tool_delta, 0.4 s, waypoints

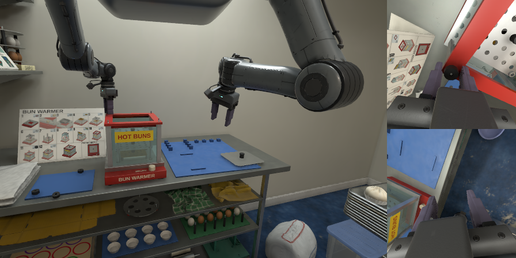R 118 163 823, -4 94 34, 77 24 -59, 56. L -435 200 1086, 0 100 0, 64 0 -77, 34. Base. Camera 482, 1 25 97, 100 -5 0

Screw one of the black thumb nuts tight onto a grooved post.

R500500500 L500500501500500402485 B500500500
